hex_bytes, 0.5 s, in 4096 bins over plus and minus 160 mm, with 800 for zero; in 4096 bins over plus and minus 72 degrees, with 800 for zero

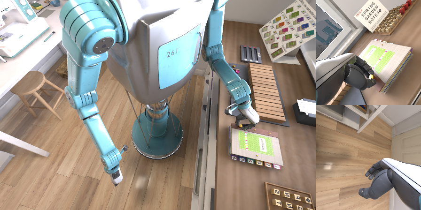R -240 845 122, -49 84 24, 40 46 -79, 40, tips 15 19 125, 21 74 125, 4 75 126. L 407 653 309, 0 100 0, -88 0 47, 12, tips 15 -33 125, 25 -59 126, 7 -60 126. Base. Camera 1464, 0 84 55, 100 0 0

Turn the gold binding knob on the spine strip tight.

80080080080080080093F8008008008008008008008008008028078087FD807D33FFF80278A7D97FC83B7F17FE8537EE800800800
